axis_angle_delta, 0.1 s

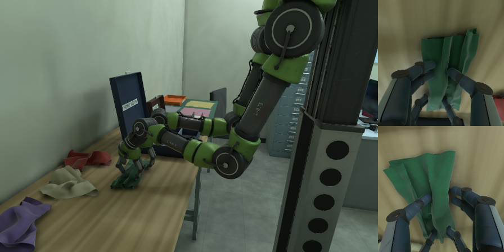R 578 -77 841, -1 10 -99, -100 0 0, 39, tips 0 -29 145, 12 28 147, -12 27 146. L 585 35 850, 2 -10 -99, 100 0 2, 24, tips 0 22 144, 12 -19 146, -12 -20 146. Base. Camera 219 847 1356, 15 -94 -31, -98 -18 5

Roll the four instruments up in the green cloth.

right position: 0.3 0.0 1.6; gripper: 3.9; thumb: 0.0 0.0 0.1; index: 0.0 0.0 0.0; middle: 0.0 0.1 0.0
left position: -0.2 0.2 0.2; rotation: 0.13 0.96 0.24 2.1; gripper: 2.8; thumb: 0.0 0.3 0.1; index: 0.0 0.0 0.0; middle: 0.0 -0.1 0.1
base: 0.0 0.0 0.0
